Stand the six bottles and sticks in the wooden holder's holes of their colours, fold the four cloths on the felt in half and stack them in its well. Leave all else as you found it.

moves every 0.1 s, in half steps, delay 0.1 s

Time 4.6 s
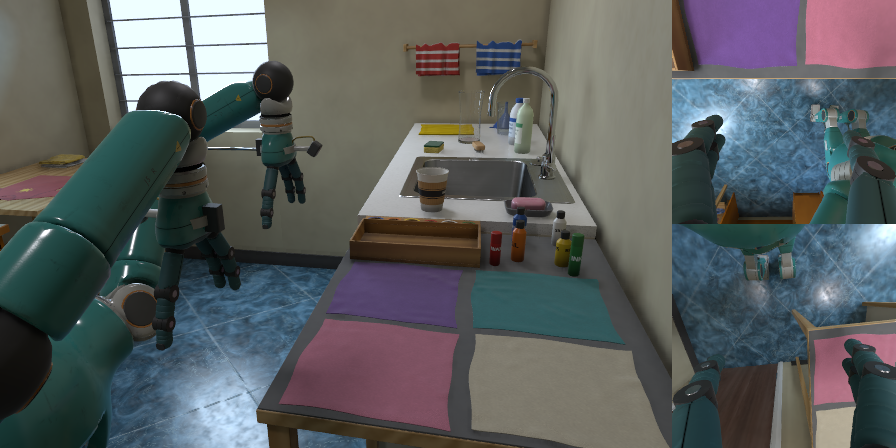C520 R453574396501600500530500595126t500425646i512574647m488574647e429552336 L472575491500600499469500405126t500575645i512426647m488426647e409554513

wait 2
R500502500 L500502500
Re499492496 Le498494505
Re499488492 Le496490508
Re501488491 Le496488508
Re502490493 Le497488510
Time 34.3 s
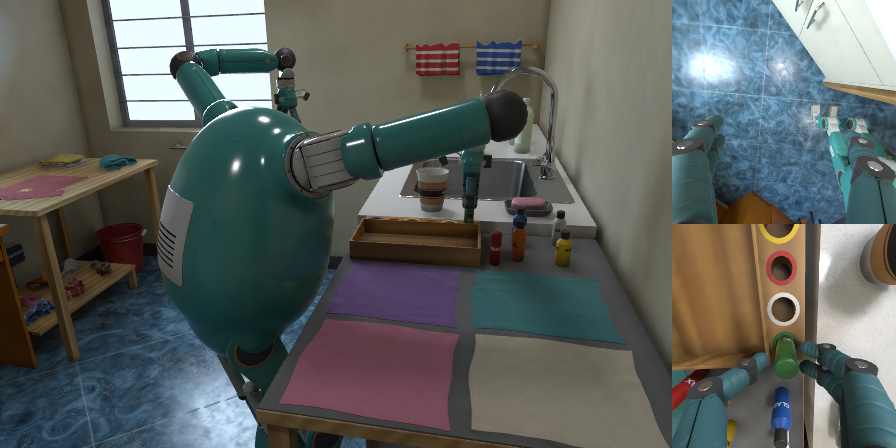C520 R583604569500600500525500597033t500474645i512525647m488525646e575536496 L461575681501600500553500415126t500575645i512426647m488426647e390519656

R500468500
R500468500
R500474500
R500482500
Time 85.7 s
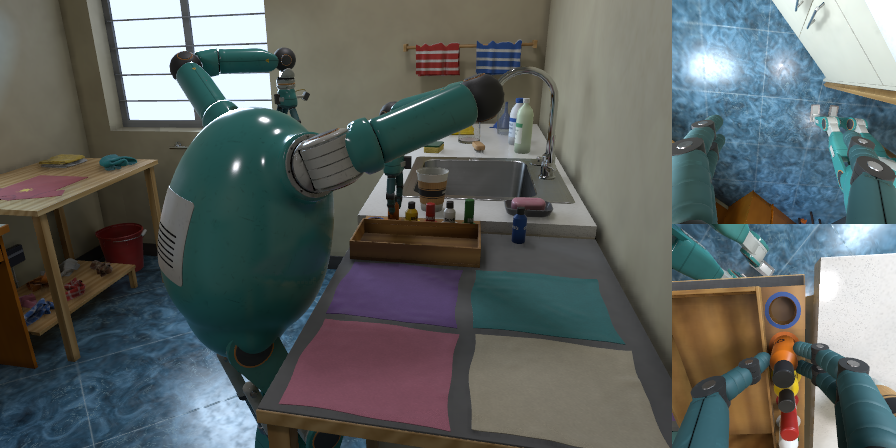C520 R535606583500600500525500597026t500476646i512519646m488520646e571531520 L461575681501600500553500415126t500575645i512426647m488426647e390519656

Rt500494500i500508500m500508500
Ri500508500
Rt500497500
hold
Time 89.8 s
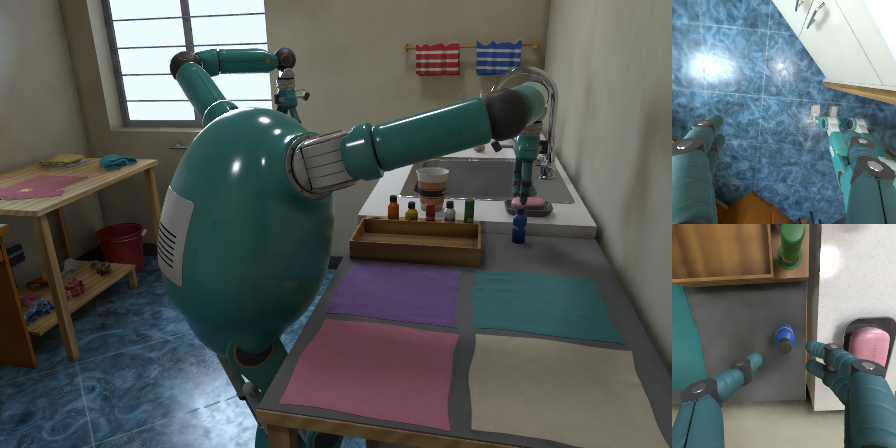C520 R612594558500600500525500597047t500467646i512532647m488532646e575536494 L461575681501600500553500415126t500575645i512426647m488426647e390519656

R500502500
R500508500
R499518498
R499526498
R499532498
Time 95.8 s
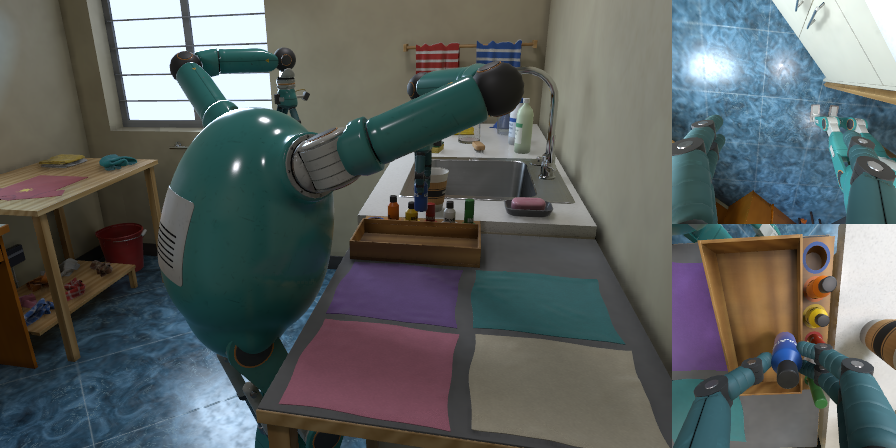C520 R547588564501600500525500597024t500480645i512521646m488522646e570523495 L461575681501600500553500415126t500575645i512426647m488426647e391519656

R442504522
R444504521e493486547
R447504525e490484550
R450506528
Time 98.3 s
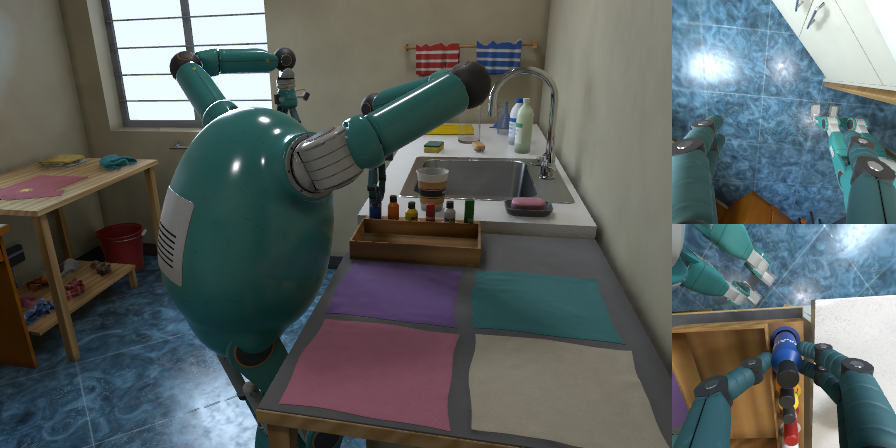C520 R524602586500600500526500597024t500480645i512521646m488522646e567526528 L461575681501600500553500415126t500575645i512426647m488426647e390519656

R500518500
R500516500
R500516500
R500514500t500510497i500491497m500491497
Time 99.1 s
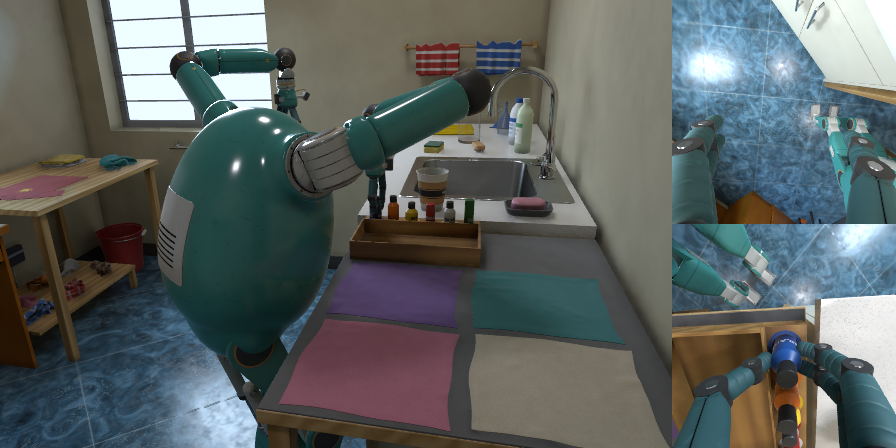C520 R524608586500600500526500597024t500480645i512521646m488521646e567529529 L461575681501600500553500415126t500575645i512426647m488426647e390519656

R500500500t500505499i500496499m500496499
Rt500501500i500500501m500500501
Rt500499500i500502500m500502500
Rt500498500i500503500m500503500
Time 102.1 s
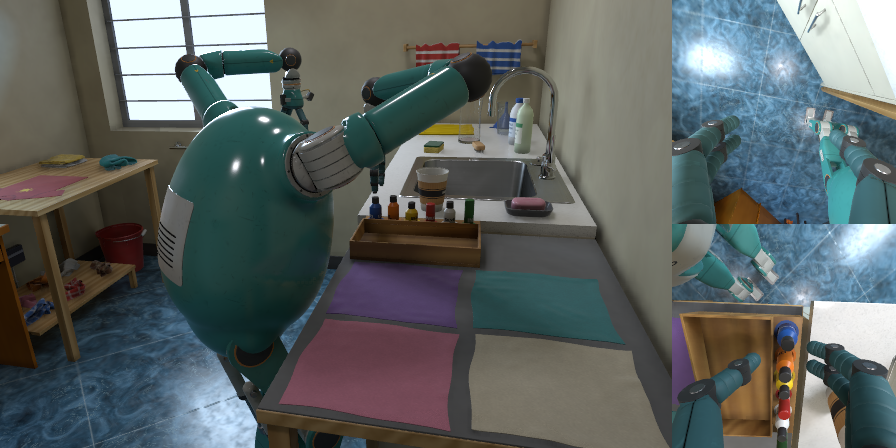C520 R525591584500600500512500599050t500465646i512533646m488532646e566522524 L467576676501600500563500422094t500558646i512447647m488447647e394522661

R504490494500476500500 L528500478500484500500t500494500i500511500m500511500
R504490494500474500500 L528502476500482500500t500493500i500511500m500511500
R504490492500472500500 L529502473500482500500t500492500i500511500m500511500
R505490490500470500500 L530500471502482499500t500491500i500510500m500510500
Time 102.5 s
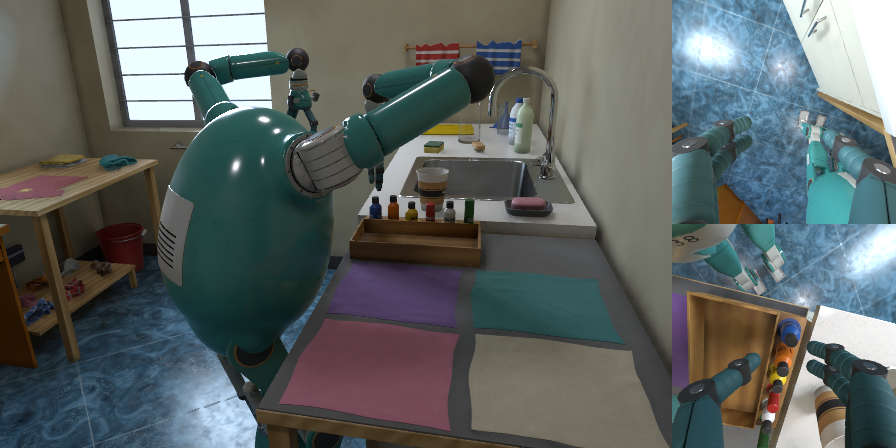C520 R525589583500600500492500600050t500465646i512533646m488532646e567522522 L473576671500600500572500431073t500550646i512460647m488460647e399529667

R506490492500468500500 L531502468502480499500t500491500i500505500m500505500
R506492492500468500500 L533502467500478500500t500491500i500504500m500504500
R505492490500468500500e502498489 L533502467500478500500t500491500
R505492490500466500500 L534502465500478500500t500497499i500505499m500505499
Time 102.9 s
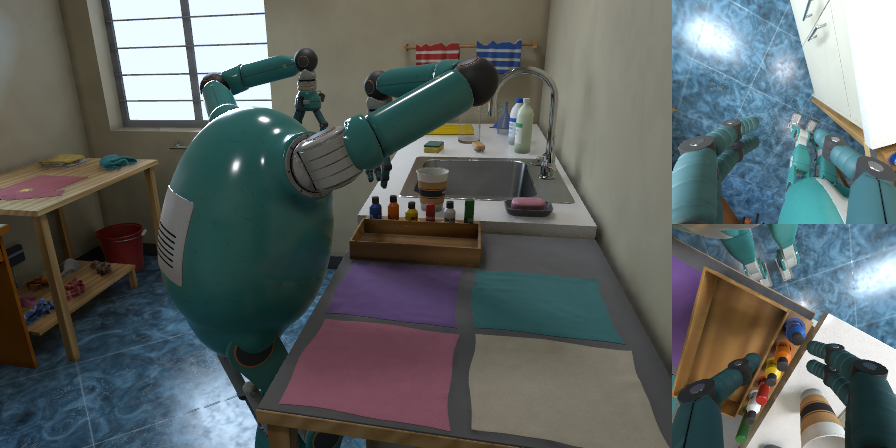C520 R527587581500600500468500595050t500465646i512533646m488532646e568523519 L481576664500600500582500443056t500539646i512466647m488466647e410539675

R507494489500464500500 L531502462500476500500t500486497i500513497m500513497
R507496489500464500500 L531504462500476500500t500496499i500503499m500503499e549514515
R507498489500462500500 L533504461499476498500t500499501i500497501m500497501e546504510
R507498489500462500500 L533504459499476498500t500503501e542496507
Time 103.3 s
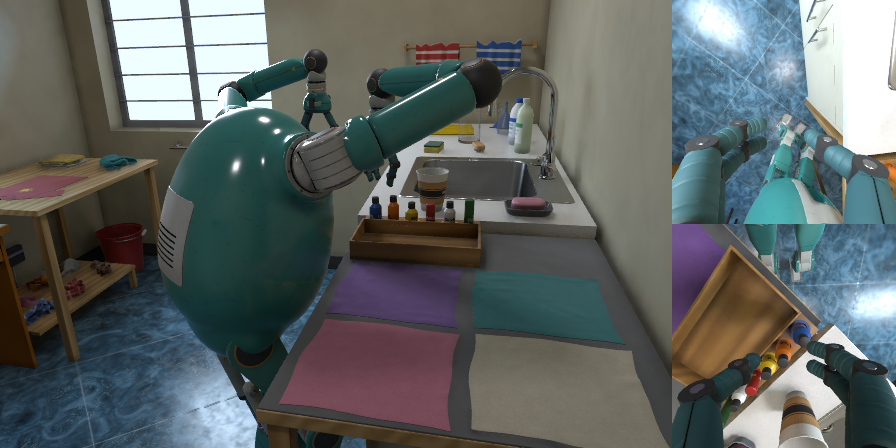C520 R528586578500600500443500582050t500465646i512533646m488532646e569524517 L488577655501600501591500459044t500532645i512471646m488471646e421543679

R508500487500462500500 L531506460500476500500e546496505
R508498487500462500500 L531502460500474500500i500498500m500498500e548498505
R508500487501462502500 L528504459500474500500e549496502
R509500489501462502500 L527504457500476500500e545494501
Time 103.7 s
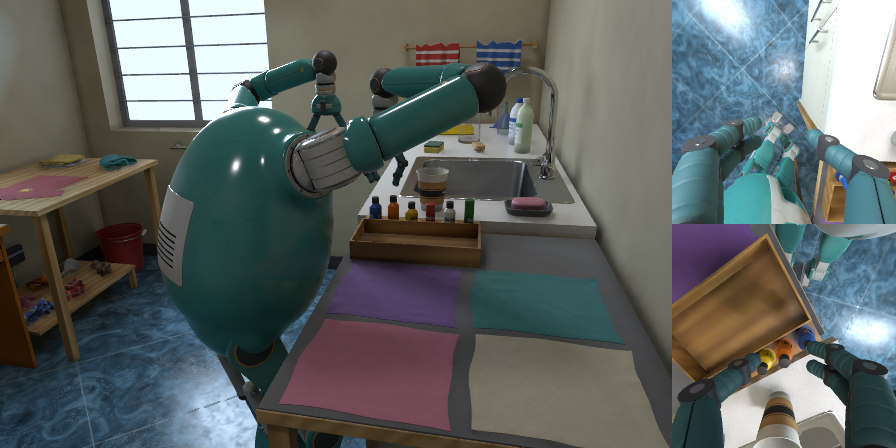C520 R530586576500600500421500562050t500465646i512533646m488532646e571527513 L494578646500600501597500477049t500534645i512467647m488467647e432542679

R508498487500462500500 L526504457499476498500e546492497
R508496487500462500500 L526504457499474498500
R508500487500462500500 L525508455498474501500
R509498489500462500500 L525506455500476500500e547492495
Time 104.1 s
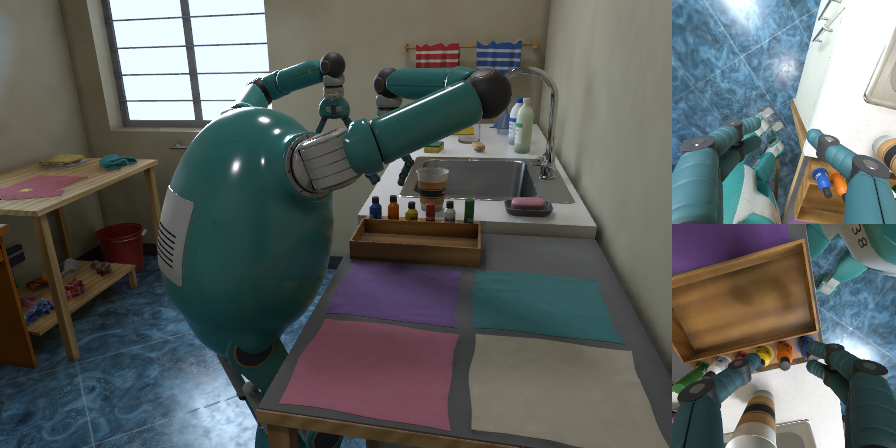C520 R532585573500600500407500536050t500465646i512533646m488532646e572529510 L500579636500600500600500496050t500534645i512467647m488467647e443542679

R508500487500464500500 L523506456499476498500e539482491
R507500485500464500500 L520506455499476498500e541488490
R508498487500464500500 L519506456500478500500e545492489
R509500489500466500500 L519508457500478500500
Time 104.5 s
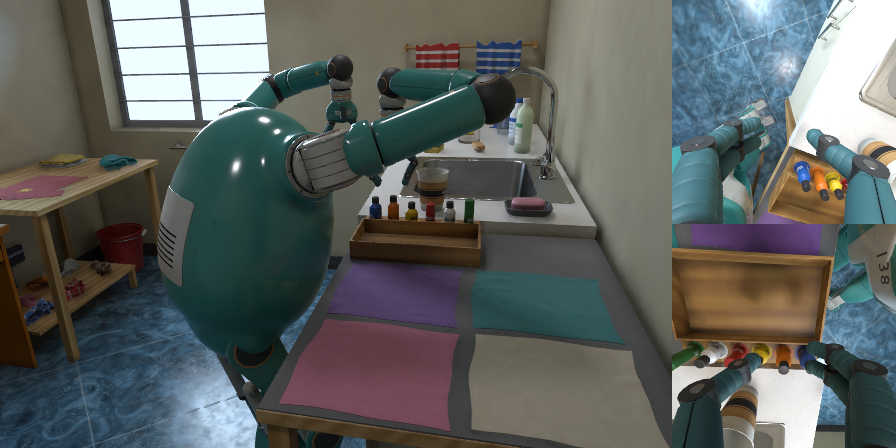C520 R533585570500600500400500509050t500465646i512533646m488532646e573531507 L505580626500600501599500514050t500534645i512467647m488467647e453539677

R511500488500466500500 L519510457499478498500
R510500486500468500500 L517508458499478498500
R508500487500468500500 L515506459500478500500
R507500489500470500500e501500485 L514506461500480500500
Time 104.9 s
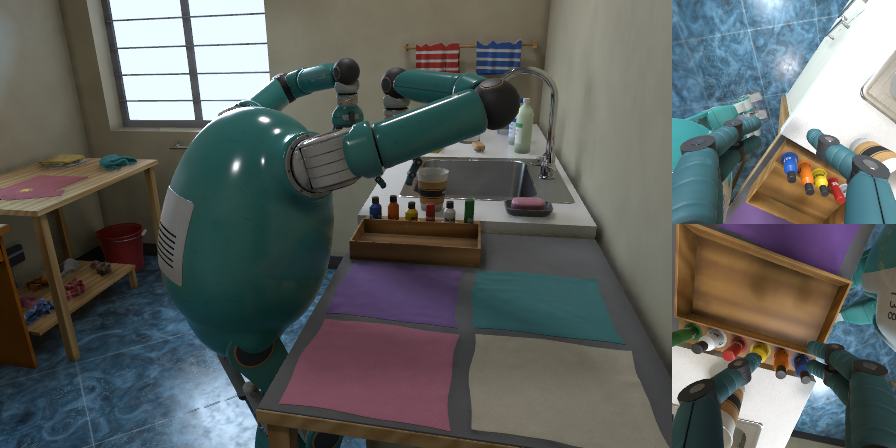C520 R535585567500600500401500484050t500465646i512533646m488532646e574533504 L509582617500600501595500531050t500534645i512467647m488467647e463538673

R507498489500472500500 L512508462500482500500
R507498489500472500500 L511508464497482499500
R507500489500474500500 L511506464497484499500
R508500491502478499500 L510506467500486500500
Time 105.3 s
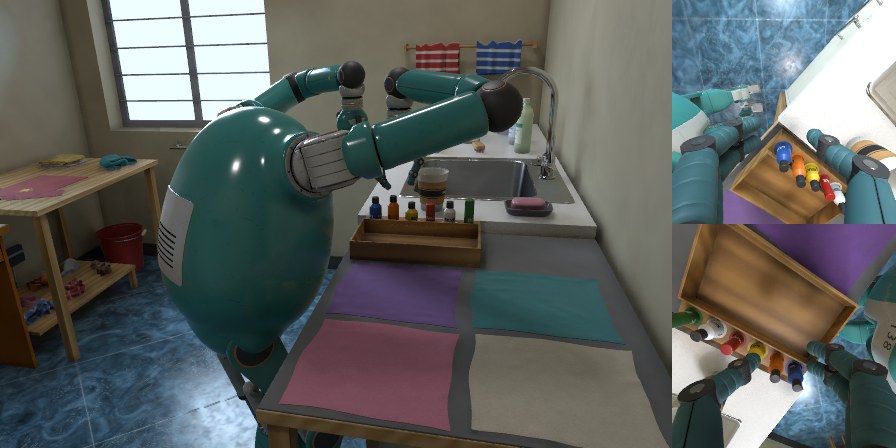C520 R537585564500600500407500463050t500465646i512533646m488532646e574533501 L511584609500600500590500544050t500534645i512467647m488467647e470538670

R508500491500478500500 L509506470500486500500
R506500492500480500500 L508506474500486500500
R504500494500482500500 L505506477500488500500
R504500494500486500500 L504504480500490500500
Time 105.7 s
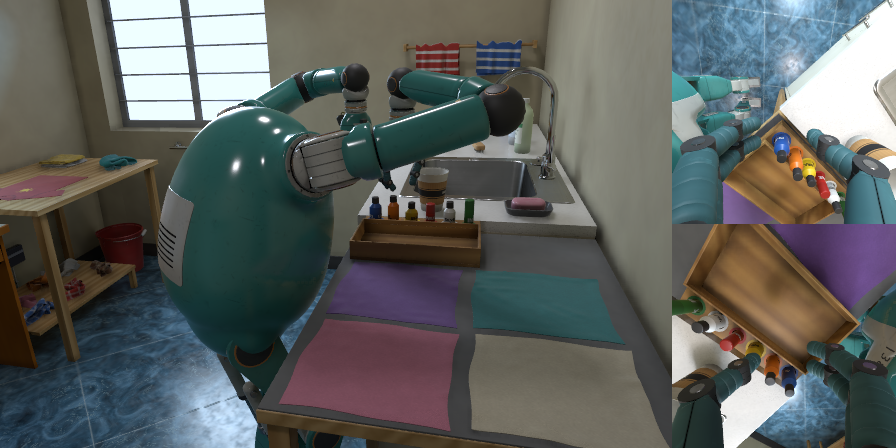C520 R538585563500600500414500449050t500465646i512533646m488532646e574535498 L513585603500600500585500552050t500534645i512467647m488467647e476537666

R504500494500488500500 L505502484500492500500
L503502490
R500500500500498500500
R500500500 L500500500
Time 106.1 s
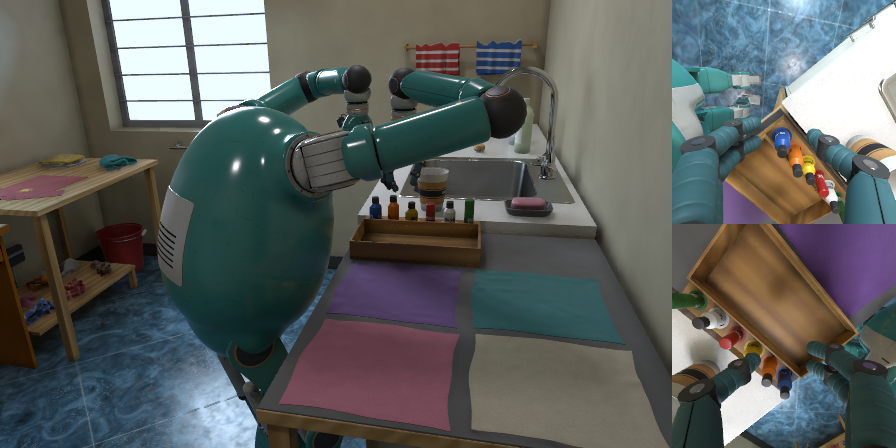C520 R539585562500600500417500445050t500465646i512533646m488532646e575535497 L513586600500600500583500555050t500534645i512467647m488467647e478537665

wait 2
B500499494
B499498485
B499497474
L499500498 B499496464
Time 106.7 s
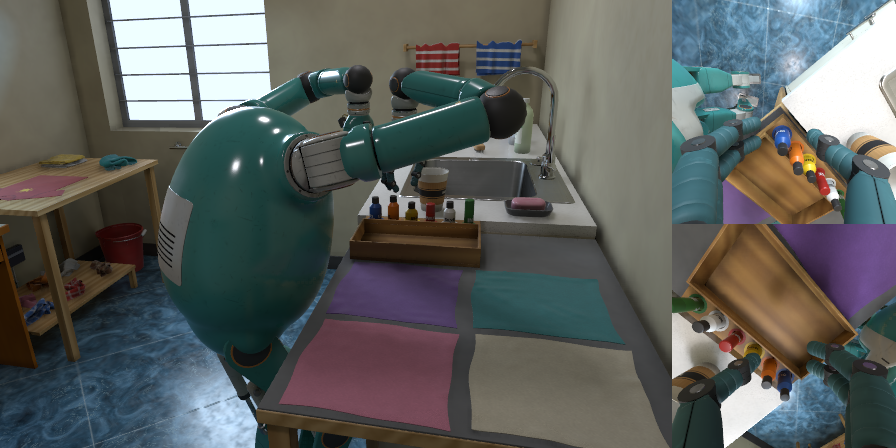C520 R540585559500600500415500447050t500465646i512533646m488532646e573535491 L515586598500600500585500553050t500534645i512467647m488467647e484537663

B498495455
B498494446
B498493438
B497493432
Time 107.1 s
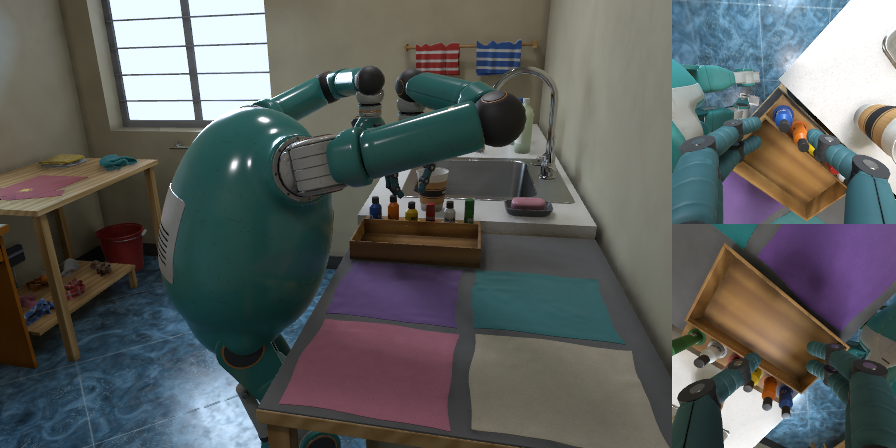C520 R542585543500600500408500460050t500465646i512533646m488532646e564535470 L523586586500600500592500540050t500534645i512467647m488467647e503537654

B497492428
B497492425
B497492423
B497491422
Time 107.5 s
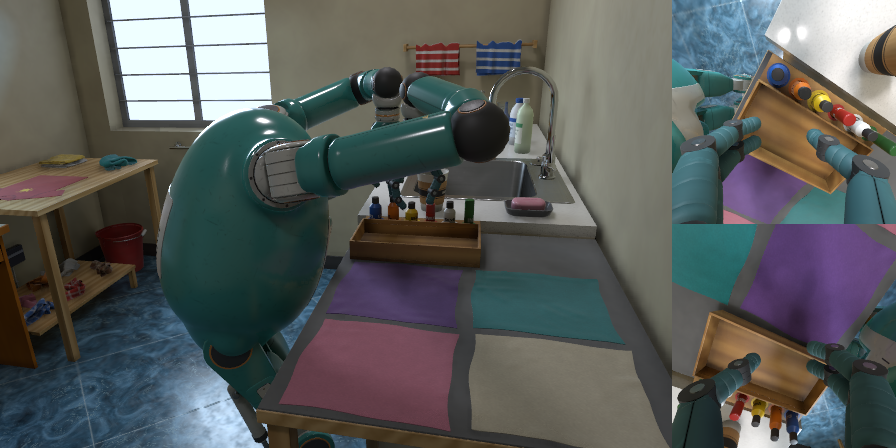C520 R540585520500600500402500482050t500465646i512533646m488532646e545535443 L532586565500600501598500518050t500534645i512467647m488467647e528537636

B497491422
B497492425
B497492430
B497493435
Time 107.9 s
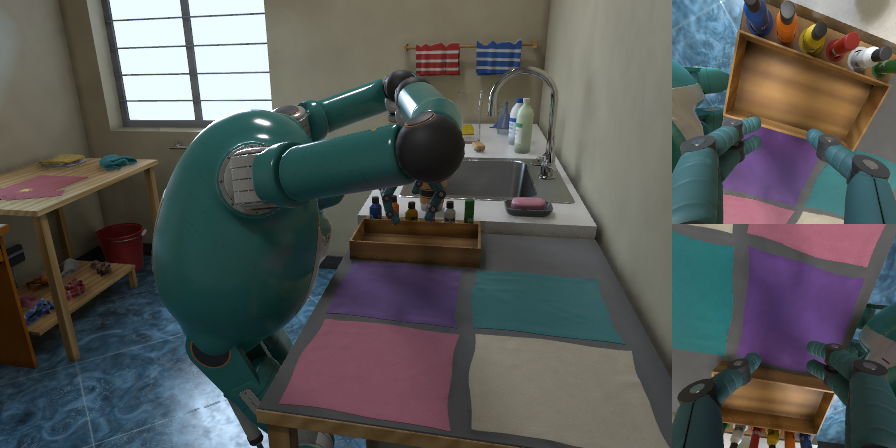C520 R533585496500600500400500505050t500465646i512533646m488532646e520535421 L536586542500600501600500495050t500534645i512467647m488467647e548537612

B497494442
B498494449
B499495457
B499497467
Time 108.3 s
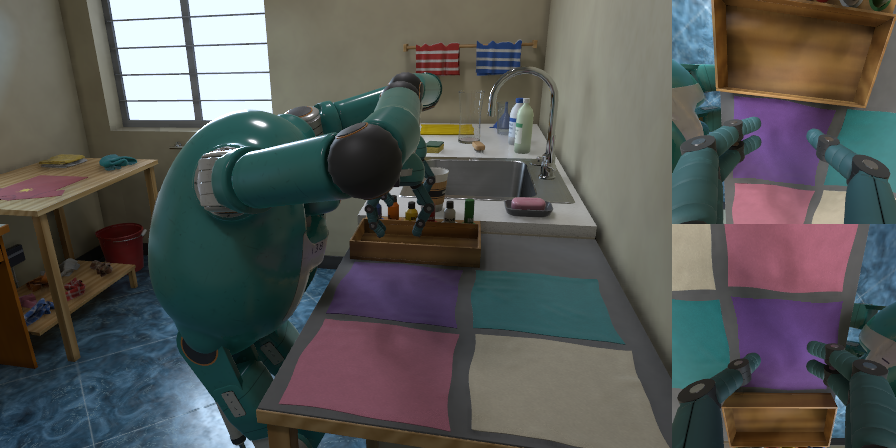C520 R524585480500600500403500523050t500465646i512533646m488532646e500535409 L535585525500600501597500478050t500534645i512467647m488467647e558537593

B499498478
B500499489
hold
hold
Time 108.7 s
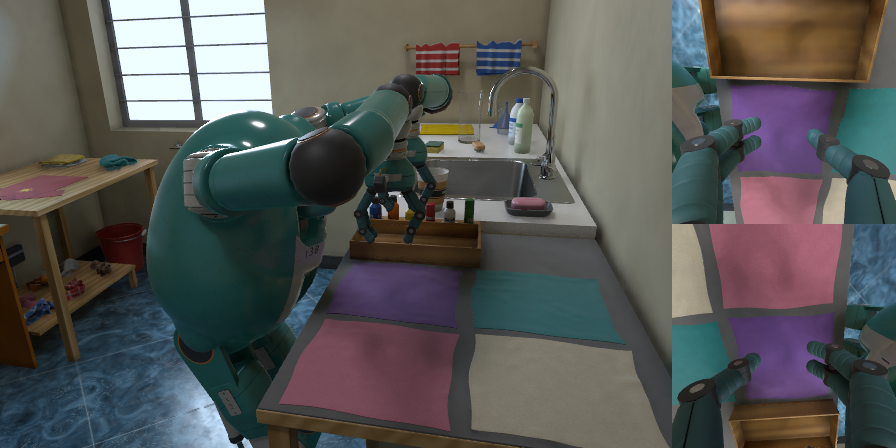C520 R521585476500600500404500528050t500465646i512533646m488532646e495535407 L534585520500600501596500472050t500534645i512467647m488467647e561537588

R500512500 L500512500 B500500500
R500524500 L498524501
R500536500 L498536501
R500542500 L501542502
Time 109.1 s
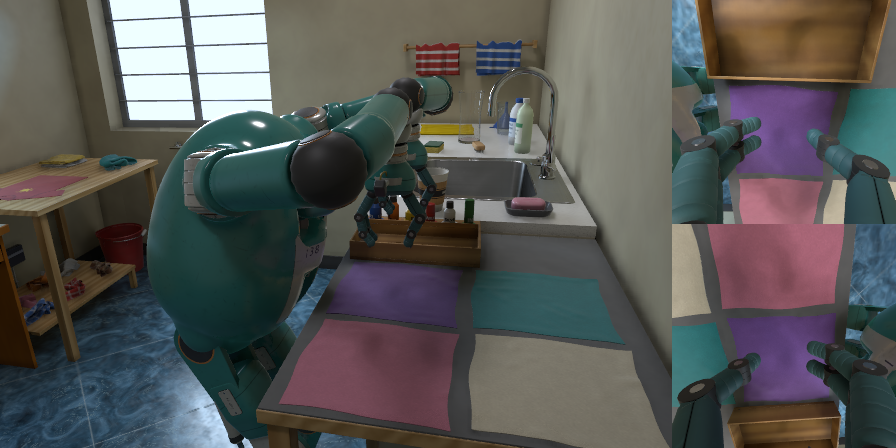C520 R521589476500600500404500528050t500465646i512533646m488532646e495538406 L534589520500600501596500472050t500534645i512467647m488467647e561540589

R500550500 L501550502
R500554500 L501554502
R500558500 L498556501
R500558500 L500556500
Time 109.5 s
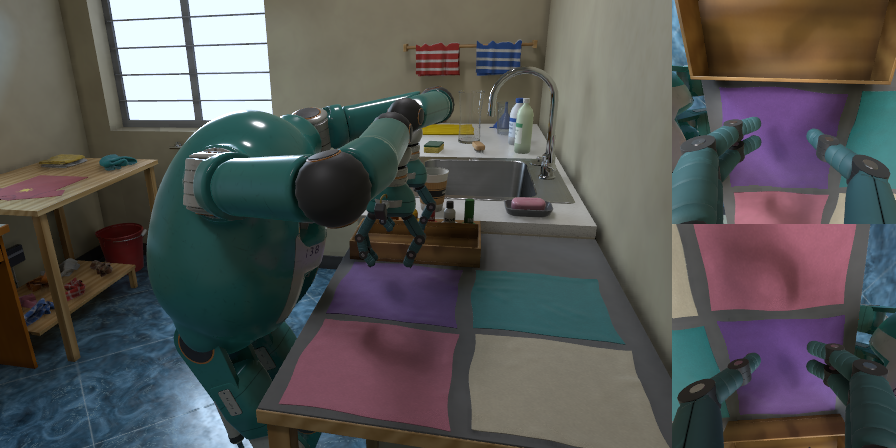C520 R521600476500600500404500528050t500465646i512533646m488532646e497545406 L534600520500600501596500472050t500534645i512467647m488467647e563547589

R500558500 L501558502498500501500
R500556500 L499556503
R501550502e502524499 L499550503
R500546500e502520499 L501544502
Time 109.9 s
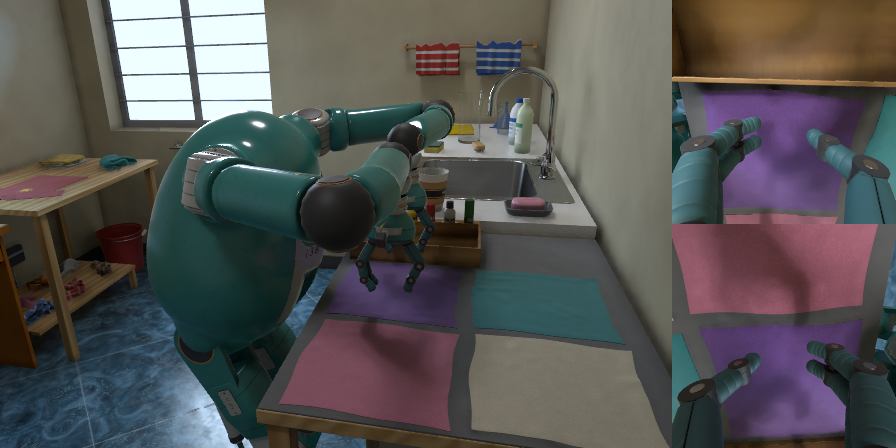C520 R521613476500600500404500528050t500465646i512533646m488532646e497552406 L534613521500600500596500472050t500534645i512467647m488467647e563554589

R500536500 L500536500
R500530500 L500530500
R500518500 L500518500
R500510500 L500510500
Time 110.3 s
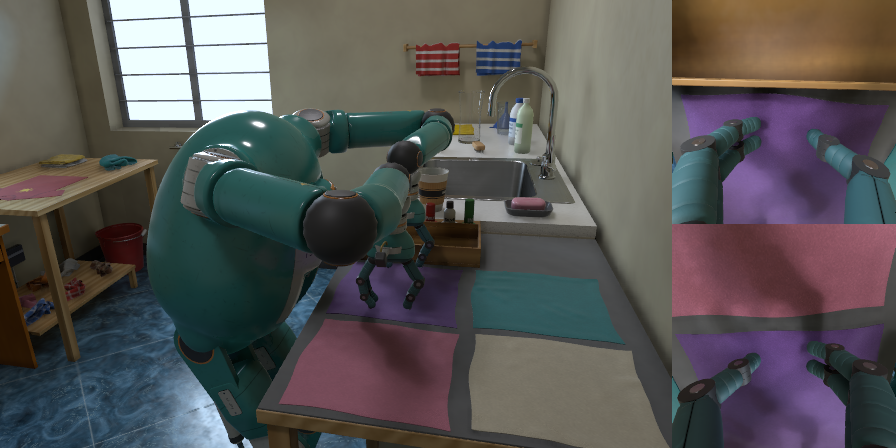C520 R522620476500600500404500528050t500465646i512533646m488532646e498556406 L534620521500600500596500472050t500534645i512467647m488467647e563559590

R500506500 L500506500
R500508500 L500508500
R500508500 L500508500
R500506500 L500506500
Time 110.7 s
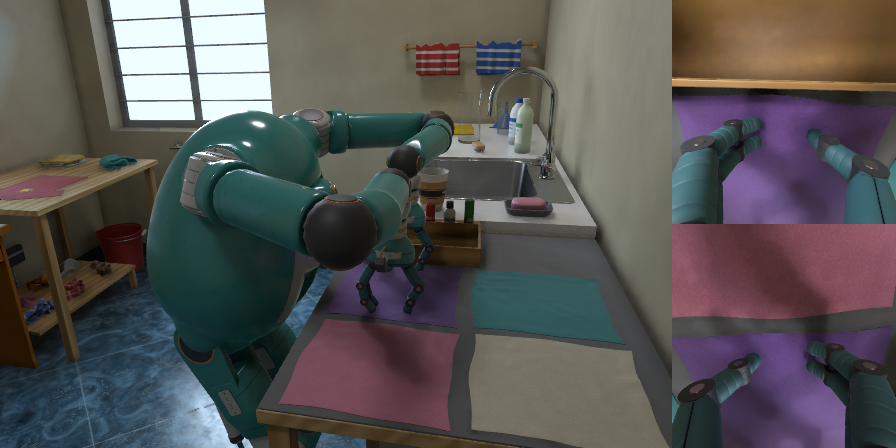C520 R521622476500600500404500528050t500465646i512533646m488532646e498557406 L534622521500600500596500472050t500534645i512467647m488467647e563560589

R500504500 L500504500
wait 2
R500504500 L500502500
R500506500 L500504500
hold
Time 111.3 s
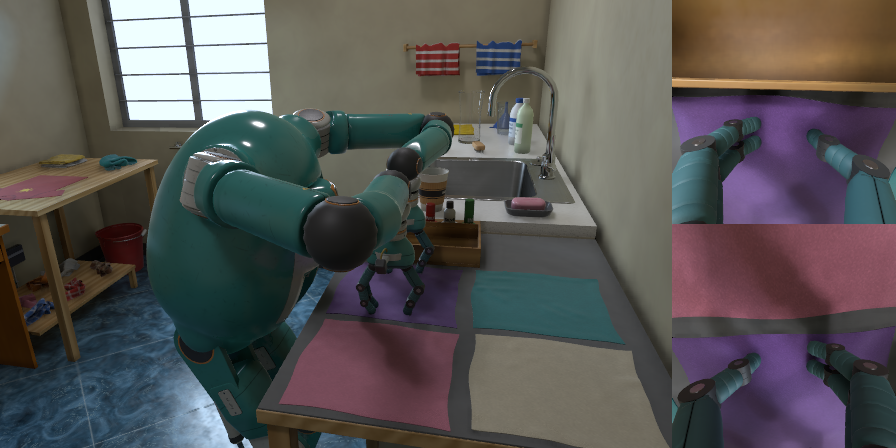C520 R522622476500600499404500528050t500466645i512533646m488533646e498557406 L534623521500600500596500472049t500534645i512468646m488468646e563560589

R500508500 L503506501
hold
Ri500500501
Lm500499501
Rm500501501 Li500499501
hold
L502506499500500500500t500501500
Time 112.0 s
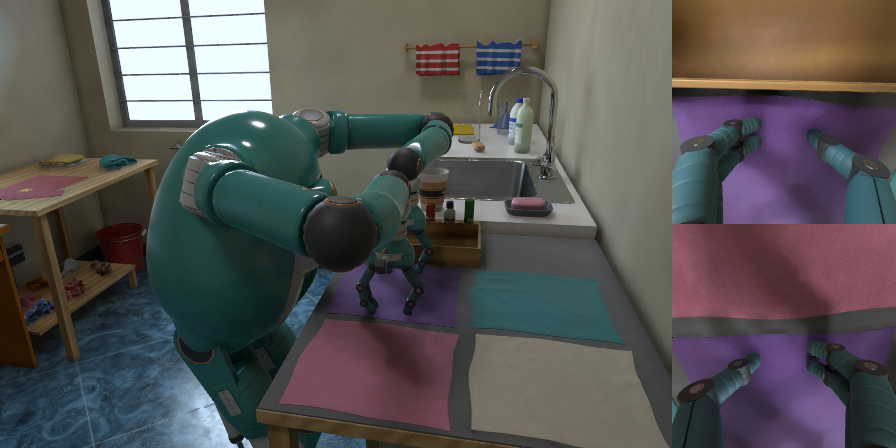C520 R522622476500600499404500528050t500466645i512533646m488533646e498557406 L534623521499600500596501472049t500534645i512467646m488467646e563560590

R500506500m500500501 L502506499501500502500t500499500
Rt500508498i500494499m500494499 Lt500493499i500505499m500505499
Rt500516497i500488498m500488498 Lt500487497i500510498m500510498
Rt500521494i500484496m500484496 Lt500483496i500514497m500514497
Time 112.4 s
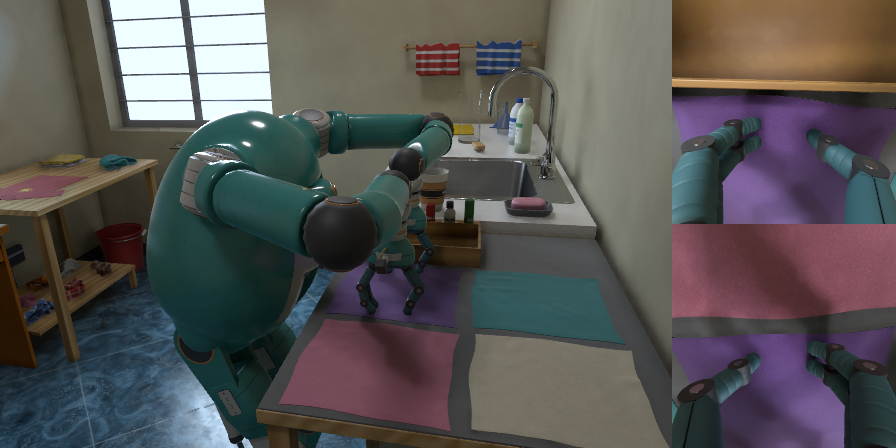C520 R521622476500600500404500528046t500468645i512532646m488532646e498557406 L534623521498600500596502472047t500532645i512468646m488468646e563560590

Rt500514497i500487498 Lm500510498
Rt500505499m500493499 Lt500494500i500506500m500506500
Rt500499502i500496501m500498501 Lt500500502
Rt500497502i500498501m500501502 Lt500502502i500500501m500502501
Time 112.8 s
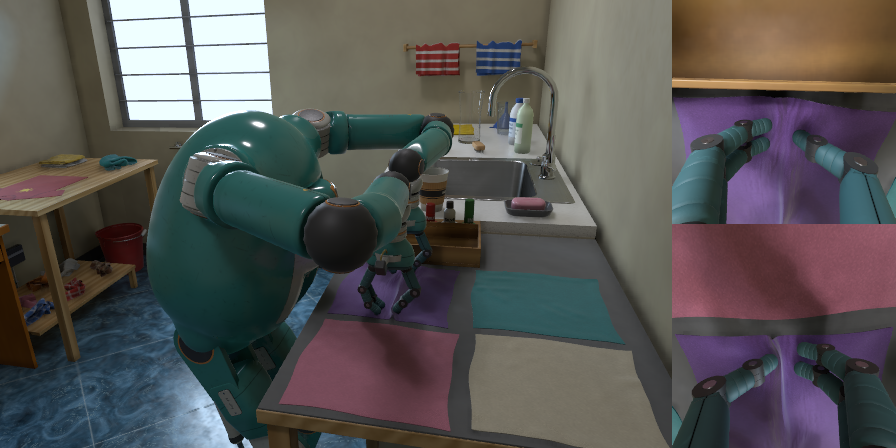C520 R521623476500600500404500528018t500485641i512521644m488518644e498557406 L534623521498600500596502472022t500518642i512480645m488478645e563561590

Rt500493503i500502502m500505502 Lt500506502i500496501m500498501
Rt500488503i500507502m500510502 Lt500511502i500492501m500494501
Rt500488502i500508501m500511501 Lt500512502i500491501m500493501
Rt500488502i500509502m500510502 Lt500512502i500492501m500492501
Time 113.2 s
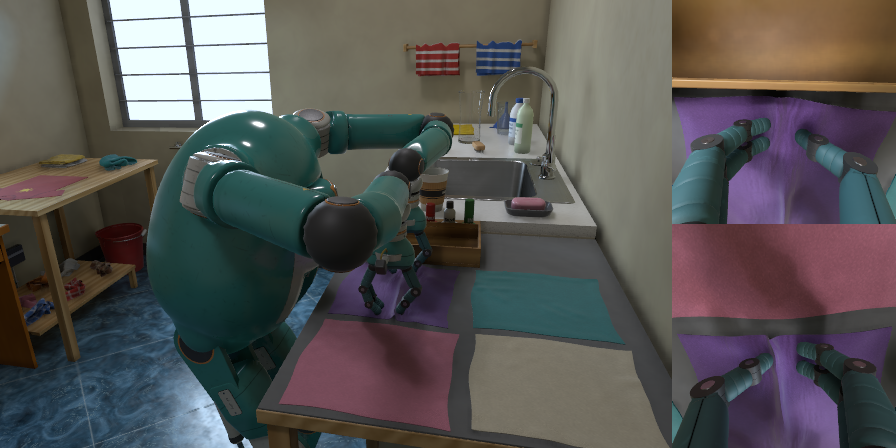C520 R522623476500600500404500528029t500477644i512523645m488524646e498557406 L534623521498600500596502472031t500523644i512475646m488476645e563560590

Rt500489501i500509501m500509501 Lt500511502i500493502m500493502
Rt500490501i500509501m500508501 Lt500510502i500494502m500493502
Rt500492501i500508501 Lt500510502
Rt500502500i500500501m500499500 Lt500504501i500498501m500498501
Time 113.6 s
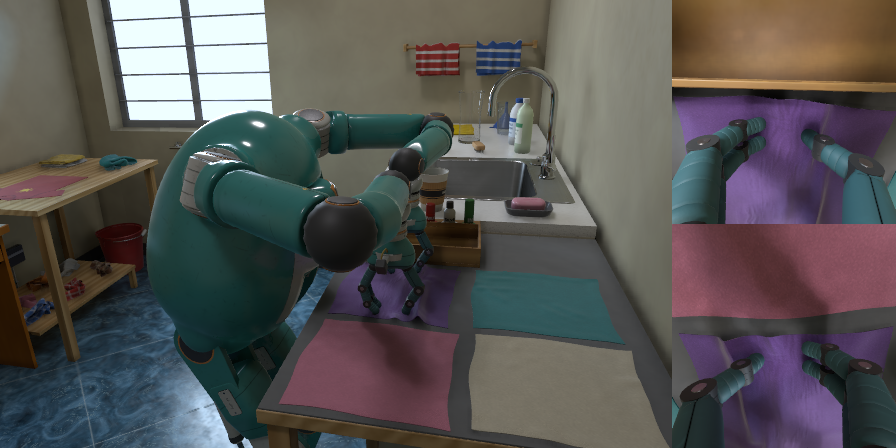C520 R522622476500600500404500528042t500469645i512528646m488528646e498557406 L534623521498600500596502472038t500528645i512472646m488472646e563560590

Rt500513498i500491499m500491499 Li500499501m500499501
Rt500525493i500482496m500482496
Rt500531488i500476493m500477493
Rt500519493m500483495 Lt500504502
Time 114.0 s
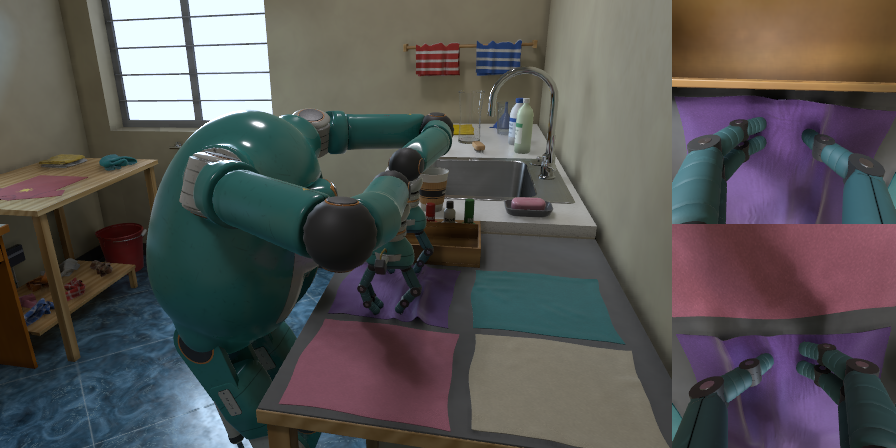C520 R521623476500600500404500528006t500491639i512514643m488513643e498557406 L534623521498600500596502472038t500528645i512473647m488473647e563560590

Rt500505500i500491499m500493499
Rt500473510i500521506m500521506
Rt500470510i500523507m500523507 L501506502t500498499i500503499m500503499
Ri500518504m500518504 Lt500490497i500509498m500509498
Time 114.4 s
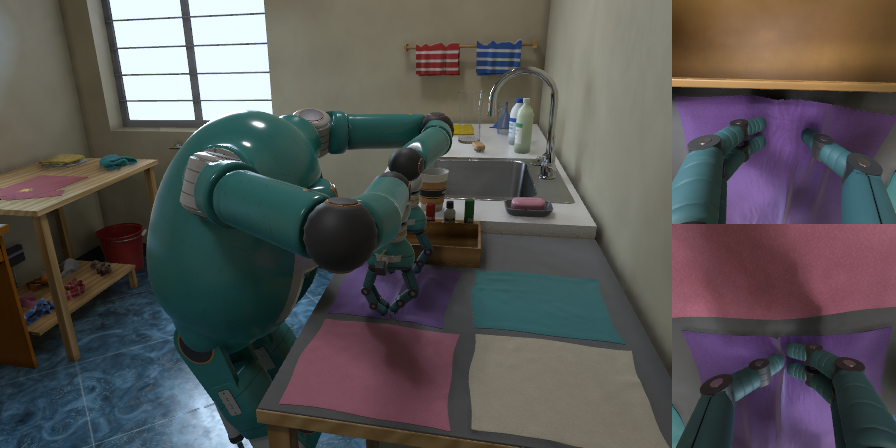C520 R522623476500600500404500528020t500481644i512518645m488519645e498557406 L534623521499600500596501472038t500528646i512473647m488473647e563560590

Rt500487503i500513503m500510502 Lt500484495i500513497m500513497
Rt500491502i500510502m500506501
Rm500505501 Lt500494499
Rt500502500i500499500m500498500 Lt500500501i500502500m500503500
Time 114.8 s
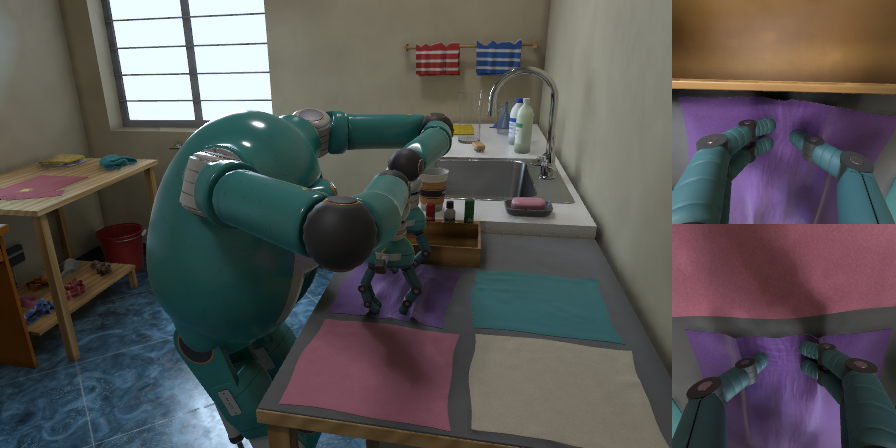C520 R522622476500600500404500528035t500474645i512525646m488526647e498557406 L534624521498600500596502472012t500513641i512485644m488483644e563561590

Rt500510497i500493498m500492498 Lt500505502i500497501m500498501
Rt500517494i500487496m500486496 Lt500509503i500493502m500495502
Rt500518494i500486496m500486496 Lt500510503i500492502m500493502
Rt500509497i500490498m500492498 Lt500509503i500492502m500493502
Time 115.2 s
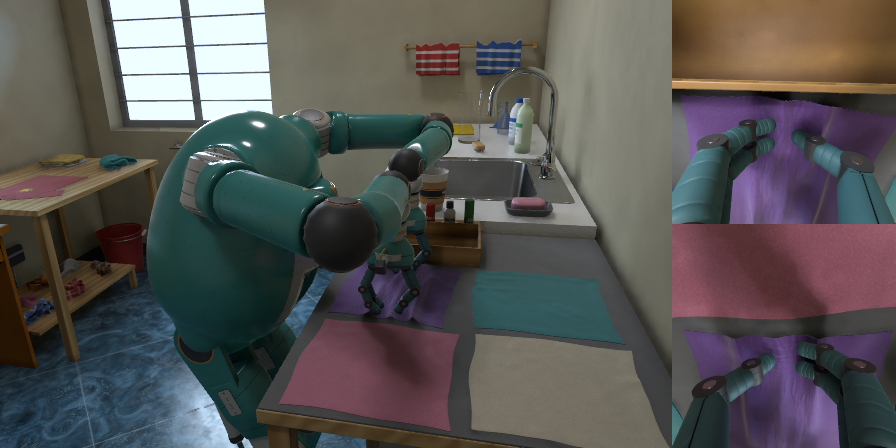C520 R521623476500600500404500528010t500488641i512516644m488515644e498557406 L534623521498600500596502472020t500519644i512481645m488482645e563561590

Rt500487505i500509504m500508503 Lt500509503i500493502m500493502
Ri500512504 Lt500508502i500494502m500493502
Rm500510503 Lt500509502
Rt500492502i500511502m500508502 Li500495501m500495501
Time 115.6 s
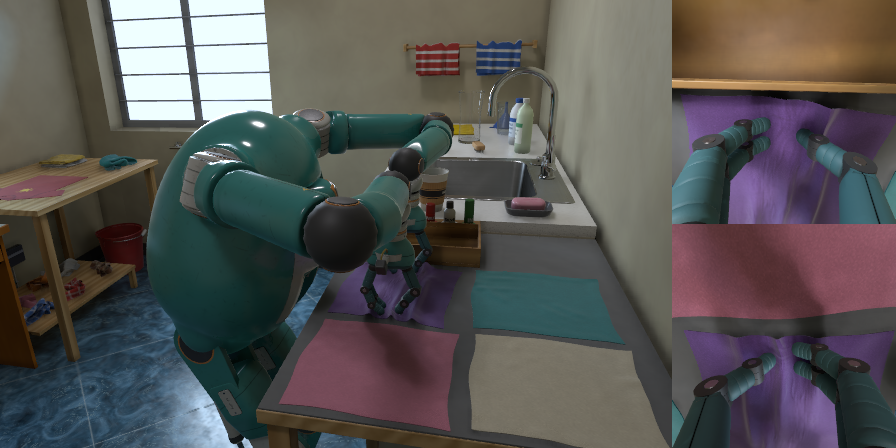C520 R522623476500600500404500528022t500480644i512519645m488520646e498557406 L534623521499600500596501472029t500524645i512477646m488477646e563560590

R500500500t500493501i500510502 L500500500m500495501
Rt500492501i500509502m500506501
Rt500494502i500507502m500505501 Lt500504501i500498500
R500502500 Li500501500m500499500
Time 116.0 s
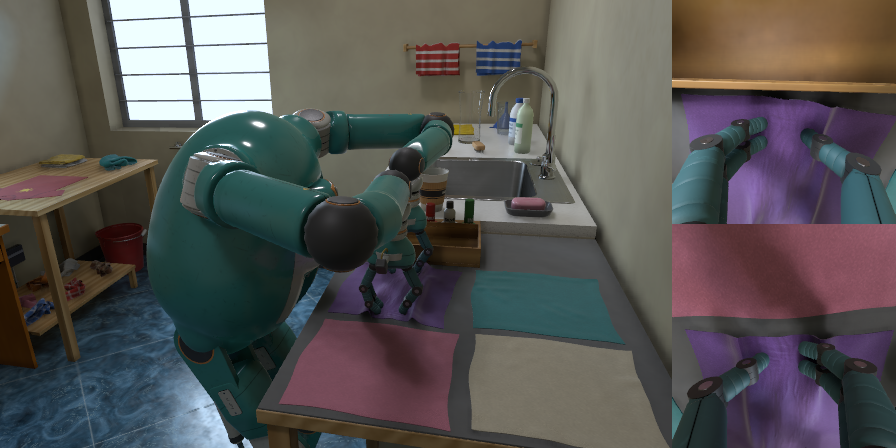C520 R522622476500600500404500528033t500474645i512524646m488524647e498557406 L534623521498600500596502472036t500527646i512474647m488474647e563560590

Rt500498501 L500502500t500502501i500502500m500501500
Rt500497500i500506501 Li500501500m500501500
R500498500t500497500m500499500 L502496499t500502500
R498490501 L502488499
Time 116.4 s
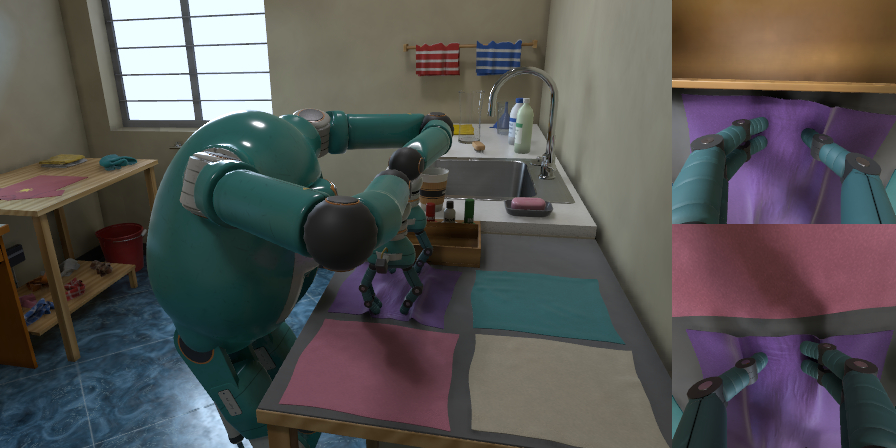C520 R522622476500600500404500528038t500472646i512527647m488526647e498557406 L534622521498600500596502472037t500528647i512475647m488474647e563560590

R498488501500502500500t500501500i500503500 L502488499500502500500t500499500m500501500
R496492501500506500500t500502499i500497499 L504494499500506500500t500497499
R494498500500508500500t500503500i500495499 L508500497500508500500
R494500500502508499500 L509500497500508500500
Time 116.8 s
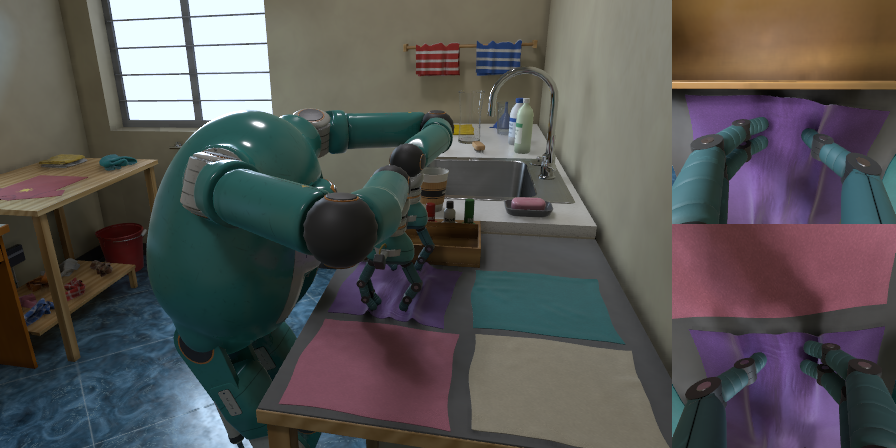C520 R521620476500600500405500532036t500473646i512528647m488525647e498555406 L535621521499600500595501469035t500527646i512475647m488475647e563559590

R494504502t500501500 L508502497500506500500
R496506501500502500500 L504504499
R500508500 L500508500
R500510500i500499500 L498510501
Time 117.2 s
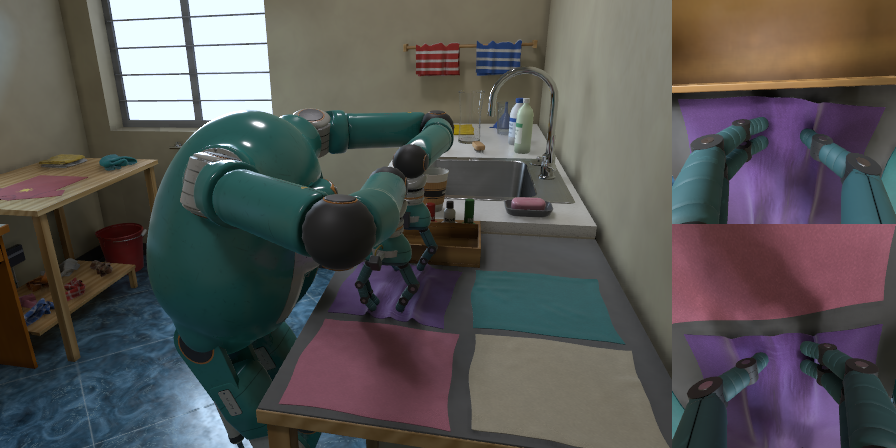C520 R520621476500600500406500534034t500474646i512526647m488525647e498556405 L536622520499600500594501466034t500526645i512475647m488475647e563559590

R500510500 L498510501
R500508500 L500508500
L500506500
hold
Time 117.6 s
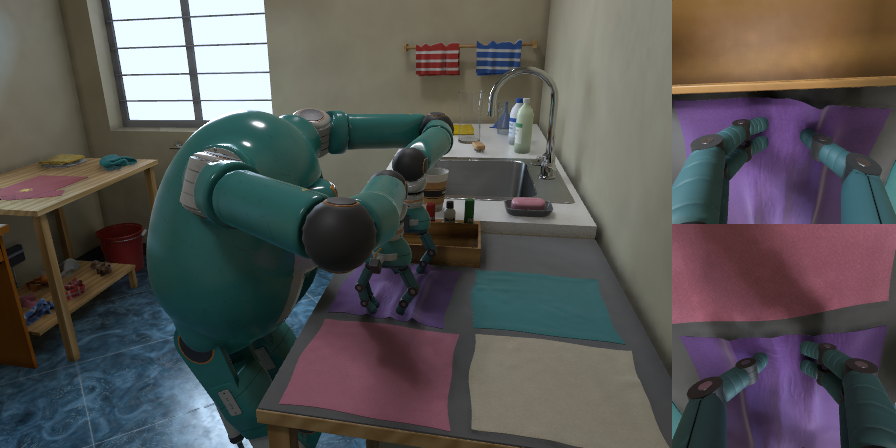C520 R520622476500600500406500534034t500474646i512525647m488525647e497557405 L536623520498600500594501466034t500527645i512475647m488475647e563560590

Rm500499499
Lt500499500
hold
Lm500499500
R500506500t500501500i500499500 Li500501500m500501500
Rt500505500i500495500m500496501 Lt500495500i500506500m500505500
hold
Rt500505500m500496500 Lt500495500m500505500
Rt500500499i500499500m500494500 Lt500495500i500507500m500506500
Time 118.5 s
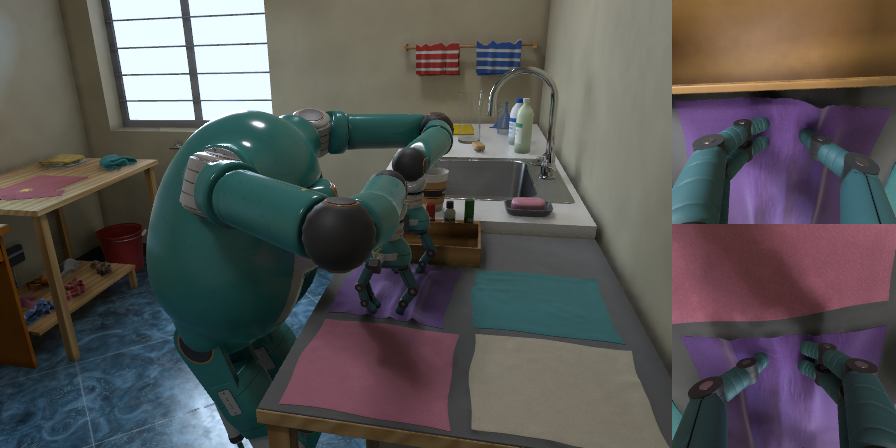C520 R520622476501600500406501534031t500475646i512525647m488521647e498557405 L536623520498600500594502466029t500524646i512477647m488477647e563560590

Rm500494500 Lt500495500m500506500
Rt500499500m500495500 L504506499t500494499i500507499m500507499
Rm500494500 Lt500494500i500502499m500507499
Ri500501500 Lt500495500m500502499
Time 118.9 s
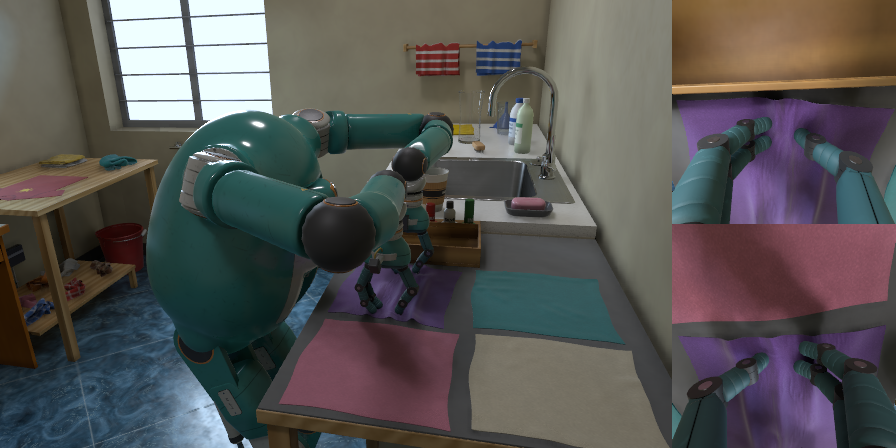C520 R520622476500600500406500534029t500474645i512524647m488517647e498557405 L535623520498600500594502466022t500518645i512479648m488479647e563560590

Rt500501500i500499500m500498499 Lt500495500m500502499
Rt500505498i500496499m500495498 Lt500494500
Rt500508498i500494499m500493498 Lm500502500
Rt500508498m500493498 Lt500497500
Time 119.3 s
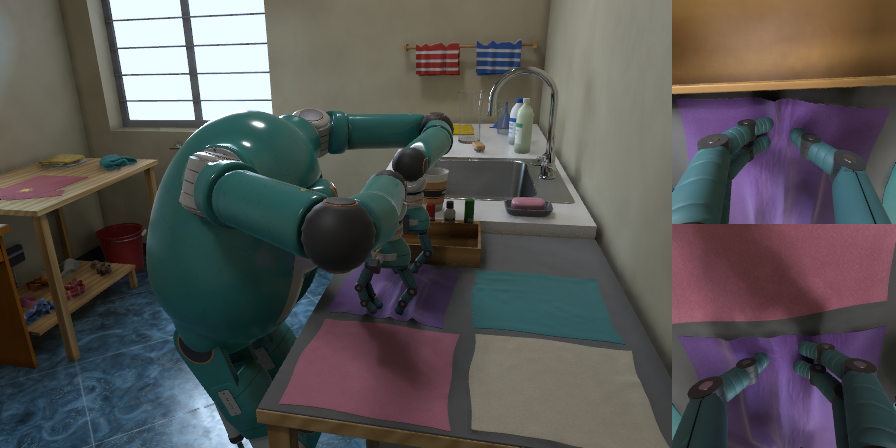C520 R520622476500600500406500534026t500476645i512524646m488515646e498557405 L536623520499600500594501466017t500513646i512480647m488479647e563560590

Lt500496498i500504499m500504499
R504504499500500500500t500504499i500493499m500497499 Lt500493497i500507498m500507498
Ri500492499 Lt500492496i500508498m500508498
Rm500498500
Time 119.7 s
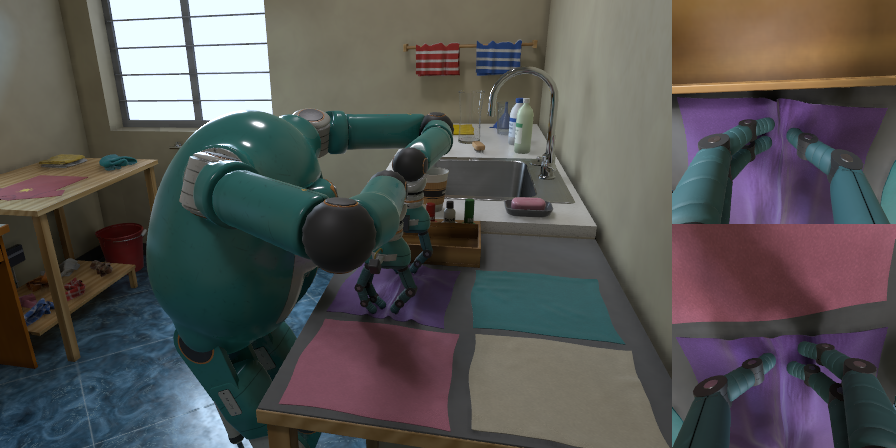C520 R520622476499600500406499534015t500483643i512523646m488509645e498557405 L536623520499600500594501466009t500508644i512484646m488481646e563560590

Rt500502500m500498500 Lt500497499
Ri500494499m500498500
Ri500494499 Lm500505499
Rt500502500i500494499m500498500 Lt500498500i500502500
